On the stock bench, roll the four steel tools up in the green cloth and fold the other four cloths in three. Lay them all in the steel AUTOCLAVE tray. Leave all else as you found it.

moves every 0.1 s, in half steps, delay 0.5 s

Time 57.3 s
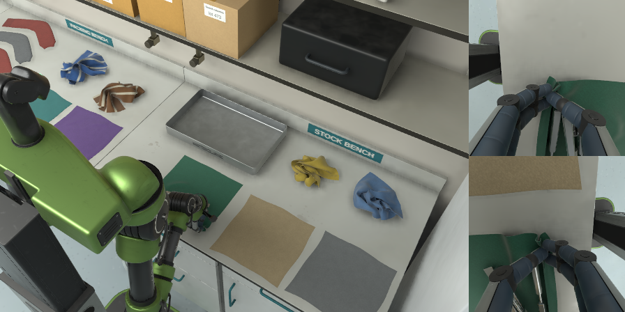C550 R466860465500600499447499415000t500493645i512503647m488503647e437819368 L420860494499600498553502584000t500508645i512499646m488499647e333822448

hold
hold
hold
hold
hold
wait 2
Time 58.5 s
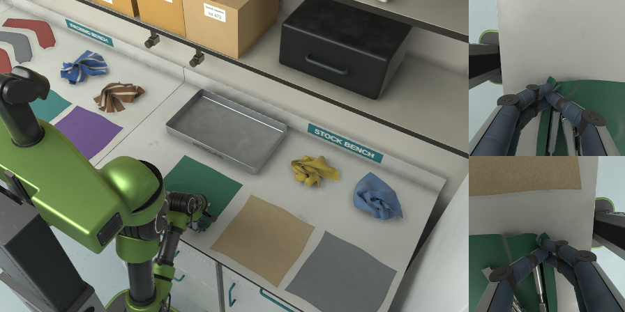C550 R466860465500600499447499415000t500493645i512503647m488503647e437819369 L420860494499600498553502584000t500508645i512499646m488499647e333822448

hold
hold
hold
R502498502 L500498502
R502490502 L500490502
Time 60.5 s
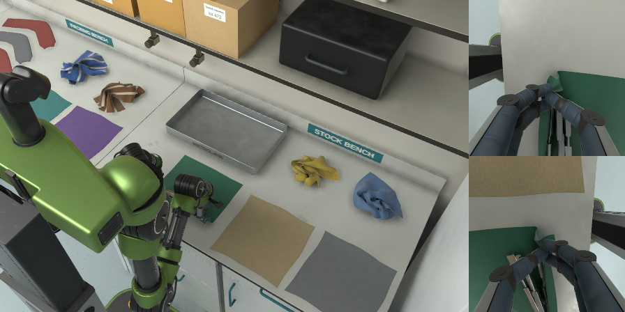C550 R470850471494599492447490416000t500493645i512502647m488503647e439822382 L424850500494599492553510584000t500506644i512498646m488503645e345823453

hold
L500498502t500478487
hold
hold
hold
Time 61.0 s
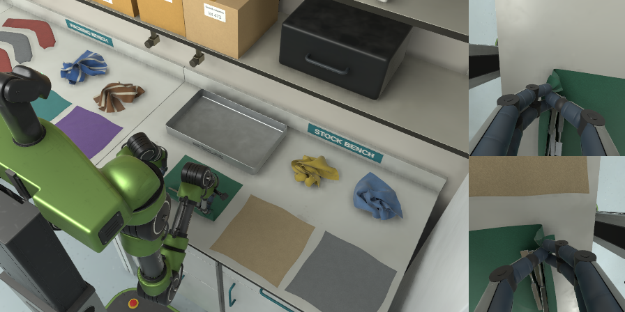C550 R473847476491599486448483416000t500493645i512502647m488503647e443823394 L427847505491599486552517583000t500506644i512498646m488503645e355823458

hold
hold
hold
hold
hold
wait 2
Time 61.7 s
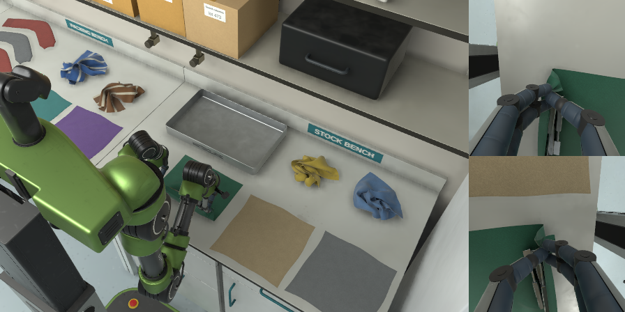C550 R474847476490599486448483417000t500493645i512502647m488503647e443823395 L427847506490598485552518583000t500506644i512498646m488503645e355823458

R503500506494500503500 L502500504496500502500
R505502514488500505500 L509502511491500507500
R508504521485500508500 L514504517487500509500
R509506525483500510500 L516506520483500510500
R511506525481500510500 L516508522483500510500
R510508523481500512500 L514508523483500510500m500516490
R512508523483502510500 L514508521483500510500
R512510521485502510500 L512510521485500510500
R512512521487500507500 L512510519487500507500
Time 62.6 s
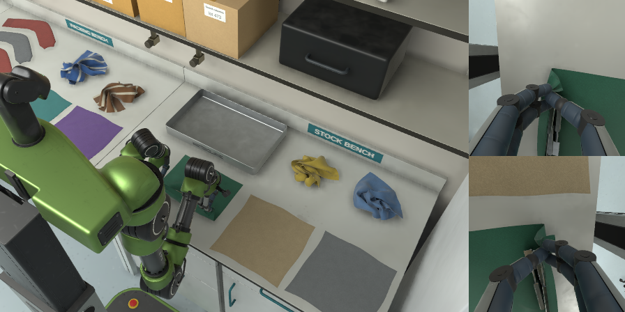C550 R474847478488598481448478417000t500493645i512502647m488503647e445823399 L428847507488598482552522583000t500506644i512498646m488503645e359823461

R512512519489500507500 L512514519489500507500
R512514519489500507500 L512514519489500507500
R510516517489500507500 L510516517489500507500
R510518517490500505500 L510518517490500505500
R510520515492500505500 L510520515492500505500
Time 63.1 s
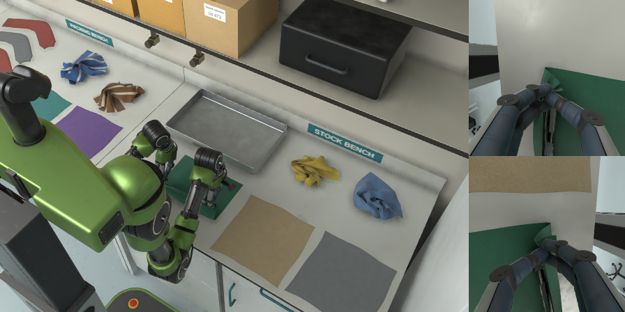C550 R476849483481593470450464421000t500493645i512502647m488503647e449822410 L431849511481594470550535579000t500506644i512498646m488503645e367821467

R507520513 L507520513
R507518509 L505518510
R503514506 L503512506
R502506502500500500500 L500506502500500500500
L500502500
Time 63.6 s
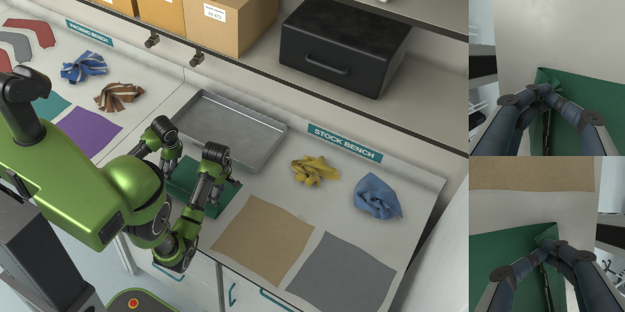C550 R479852486476589462452455425000t500493645i512502647m488503647e452821418 L434852515476590463548544576000t500506644i512498646m488503645e372819472

hold
hold
hold
Rt500521488i500483490m500483490 Lt500481489i500515491m500513492
R500498500t500506495i500497496m500498496 L500498500t500495496i500501497m500498498
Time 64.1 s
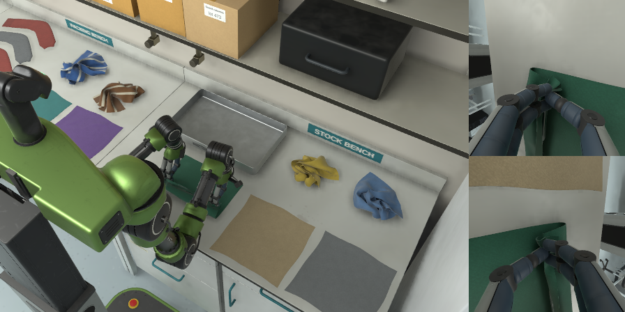C550 R480856488475588460453453426000t500494645i512503647m488503647e454820420 L435856517475589461547546575000t500506644i512498646m488503645e374819474

R500498502t500489500i500514499m500514499 L500498502t500512500i500485500m500485500
Rt500482501i500520500m500517500 Lt500518502i500482501m500480501
R500498502t500480502i500521500m500520501 L500498502t500520503i500479502m500481502
R500496502t500489501i500512500m500512501 Lt500511502i500488501m500485502
Rt500497500i500504500 L500496502t500503501
Rm500501500 Li500499500
R500498500t500501500 Lm500498500
hold
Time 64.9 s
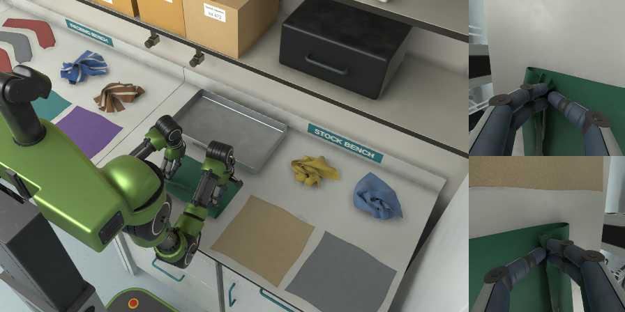C550 R480856489475588460453453426009t500486644i512512646m488512645e454820421 L435856517475589461547546575007t500514644i512488645m488492645e374818474

hold
hold
R502490504504504496500 L503490506504500498500
R505482510507506491500 L505482512507500493500
R510470517515510486500 L508470519515500490500
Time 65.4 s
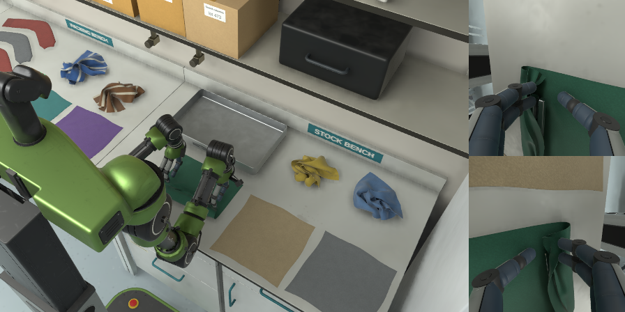C550 R481855489475588460453453426031t500476645i512524646m488523646e454820421 L435855518475589461547547575030t500524646i512477647m488477647e375818475

R510460519520510482500 L510460521521500486500
R510454519526508481500 L510454521526500483500
R510450517530504479500 L512450519530500481500
R508454515528502481500 L508454515528500481500
R507462511524500483500 L507460511524500483500
